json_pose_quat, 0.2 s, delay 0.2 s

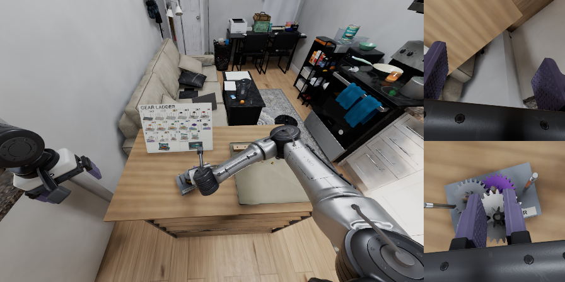R 507 -209 160, 67 -23 -71, -33 -94 0, 21. L 585 137 375, 0 0 -100, 0 100 0, 94. Base. Head -40 50. Camera 219 -49 751, 49 -41 -77, -64 -77 0
{"right": {"position": [0.507, -0.209, 0.160], "rotation": [0.064, 0.911, -0.154, 0.376], "gripper": 0.021}, "left": {"position": [0.585, 0.137, 0.375], "rotation": [0.000, 0.000, -1.000, 0.000], "gripper": 0.094}, "base": [0.000, 0.000, 0.000], "head": [-0.697, 0.873]}

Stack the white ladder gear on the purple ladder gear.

{"right": {"position": [0.541, -0.219, 0.154], "gripper": 0.000}, "left": {"position": [0.585, 0.137, 0.376]}, "head": [-0.696, 0.872]}
